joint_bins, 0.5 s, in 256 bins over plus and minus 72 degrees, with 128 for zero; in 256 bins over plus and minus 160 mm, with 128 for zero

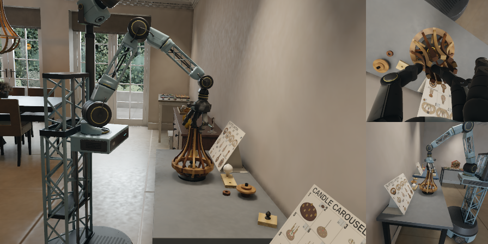R joints -36 22 -21 109 8 56 -115, 606 178 307, -8 -4 -100, -59 81 1, 20, tips 0 -23 176, 30 117 164, 0 20 178, -30 114 165. Torso joints 493. Base. Camera 655 -1475 674, -8 98 -20, 99 10 5

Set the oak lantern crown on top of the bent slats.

131 127 127 121 128 136 130 88 128 114 128 128 131 125 128 142 128 128 133 125 128 128 128 128
